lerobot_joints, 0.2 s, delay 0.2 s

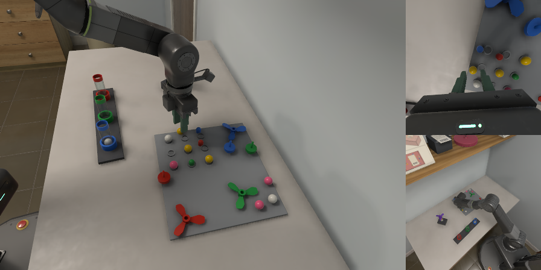R joints -34 55 63 0 62 -1, 606 297 50, 0 0 -100, 59 -81 0, 33. Torso joints 400. Base. Camera 670 -244 573, 1 69 -72, 100 4 5
{"j1.pos": -34.5, "j2.pos": 54.8, "j3.pos": 63.3, "j4.pos": 0.2, "j5.pos": 61.9, "j6.pos": -1.5, "grip.pos": 30, "t1.pos": 399.8, "forward.pos": 0.0, "left.pos": 0.0, "turn_left.pos": 0.0}

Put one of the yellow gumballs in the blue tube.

{"j1.pos": -34.5, "j2.pos": 55.2, "j3.pos": 63.3, "j4.pos": 0.2, "j5.pos": 61.4, "j6.pos": -1.5, "grip.pos": 30, "t1.pos": 399.8, "forward.pos": -0.2, "left.pos": 0.1, "turn_left.pos": 0.0}
